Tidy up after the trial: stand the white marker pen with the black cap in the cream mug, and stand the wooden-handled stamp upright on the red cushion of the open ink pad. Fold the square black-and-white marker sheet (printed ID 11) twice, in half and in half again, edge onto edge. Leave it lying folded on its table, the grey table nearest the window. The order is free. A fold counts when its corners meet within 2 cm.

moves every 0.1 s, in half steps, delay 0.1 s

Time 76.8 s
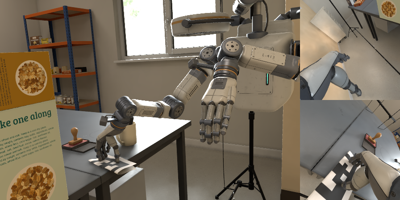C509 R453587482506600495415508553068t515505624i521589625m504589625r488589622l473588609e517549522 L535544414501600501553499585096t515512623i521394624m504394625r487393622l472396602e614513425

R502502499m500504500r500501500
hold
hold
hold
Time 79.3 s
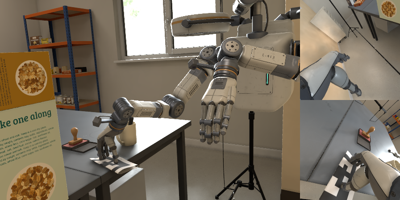C509 R452587484503600495427506568070t515504624i521590625m504589625r487590622l473588610e517547517 L535544414501600501553499585096t515512623i521394624m504394625r487393622l472396602e614513425

hold
hold
R504510500498498496500m500501501
R508510498498494496500
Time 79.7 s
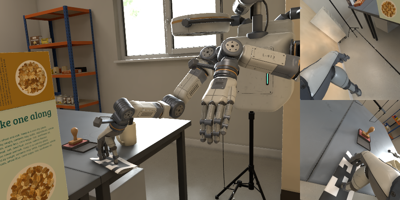C509 R452587484503600495427505568070t515504624i521590625m504590624r487590622l473588610e517547517 L535544414501600501553499585096t515512623i521394624m504394625r487393622l472396602e614513425

R512510498498492496500
R516510496498488496500i501499500m499500502
R516510496498486496500
R516512496499486498500i500499500
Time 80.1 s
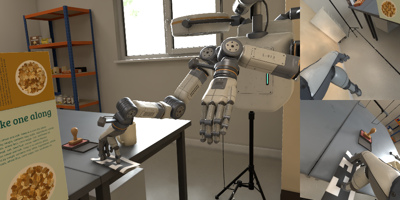C509 R455587483503600496421505561072t515504624i521590625m504592625r487590622l473588609e518549520 L535544414501600501553499585096t515512623i521394624m504394625r487393622l472396602e614513425

R519512497498488496500m500497501
R520512496498488496500m500496501
R521510493498490496500m500495501
R526510489497492495500
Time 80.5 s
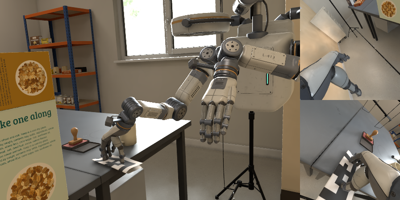C509 R458587482503600496416504554071t515504624i521589625m503592626r487590622l473588609e520552523 L535544414501600501553499585096t515512623i521394624m504394625r487393622l472396602e614513425

R528510485m500495501
R527510483
R519512490m501496500
hold
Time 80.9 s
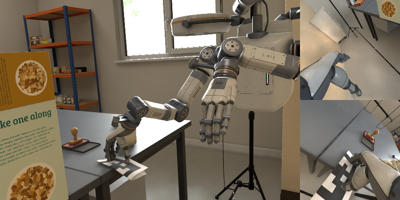C509 R462587480503600496415505553070t515504624i521589625m504589626r487590622l473588609e522553522 L535544414501600501553499585096t515512623i521394624m504394625r487393622l472396602e614513425

Rm501498500
R504510498
Rm500500501
hold
R501508497498506496500m500501501
R500508496498516496500
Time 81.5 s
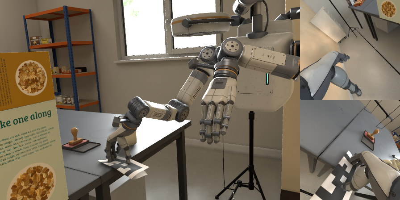C509 R463587480504600496416505554069t515504624i521589625m504588625r487590622l473588609e522553521 L535544415501600501553499585096t515512623i521394624m504394625r487393622l472396602e614513425

R497510495496522497500m500501501
R495510496498522496500m500501501
R497510495503514494500
R500512496508504489500
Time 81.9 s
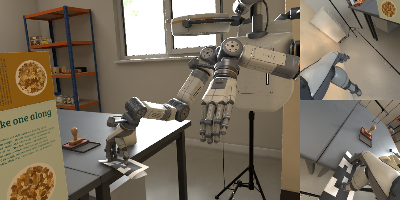C509 R462587478504600495424506565069t515504624i521589625m504588625r487590622l473588609e521550516 L535544414501600501553499585096t515512623i521394624m504394625r487393622l472396602e614513425

R501512497506500490500
R502510499m500501501
R504510503500496496500
R505510504500490496500m500501501
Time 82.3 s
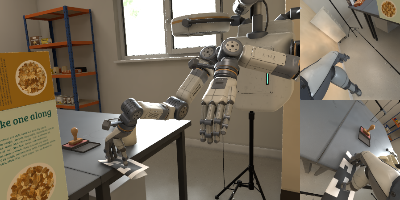C509 R461587478507600500425506566070t515504624i521590625m504589625r487590622l473588609e520549514 L535544414501600501553499585096t515512623i521394624m504394625r487393622l472396602e614513425

R505510504498486496500
R505510504498486496500m500502501
R507510505498484496500
R507510505498484496500m500503501
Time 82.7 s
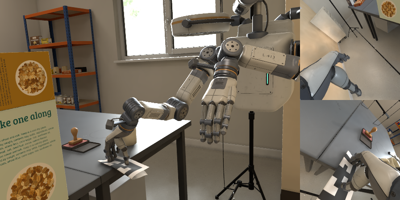C509 R462587479508600500419506558070t515504624i521590625m504588626r487590622l473588609e521551518 L535544414501600501553499585096t515512623i521394624m504394625r487393622l472396602e614513425

R505510504498488496500i501499500
hold
hold
Ri500499500
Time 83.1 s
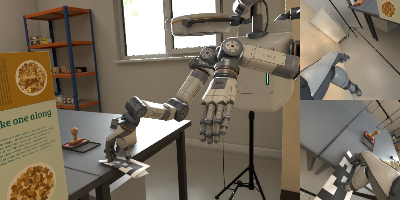C509 R463587479508600500415506552070t515504624i521590625m504589626r487590622l473589609e521552519 L535544414501600501553499585096t515512623i521394624m504394625r487393622l472396602e614513425

R502510504501496497500m500504500
R505508504501490497500
R505508504498486496500
R503510505498486496500
Ri500498501
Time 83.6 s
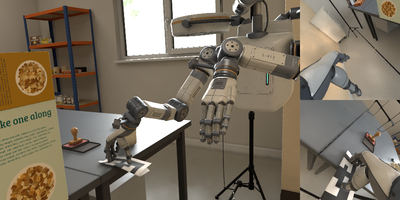C509 R463587480508600501411506546071t515504624i521590625m504590625r487590622l473589609e521553522 L535544415501600501553499585096t515512623i521394624m504394625r487393622l472396602e614513425

hold
R502510499499502498500m500502501
R501512497500508496500
R501510497500512496500
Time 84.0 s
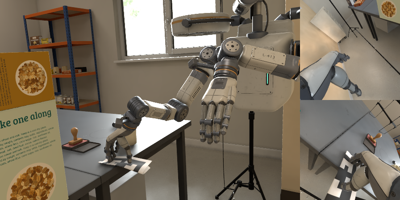C509 R463587480507600501411506546071t515504624i521590626m504592625r487590622l473589609e521553522 L535543415501600501553499585096t515512623i521394624m504394625r487393622l472396602e614513425

R499512498500512496500i501498500m500500501
Rm500499500
hold
hold
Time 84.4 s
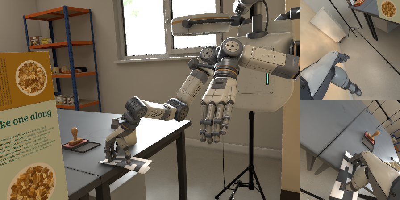C509 R463587480507600501414506551070t515504624i521588626m504591625r487590622l473589609e521552520 L535544415501600501553499585096t515512623i521394624m504394625r487393622l472396602e614513425

R502502499498502501500m500499500
R504504498499504503500i500500499
Ri500501500
Rm500499500
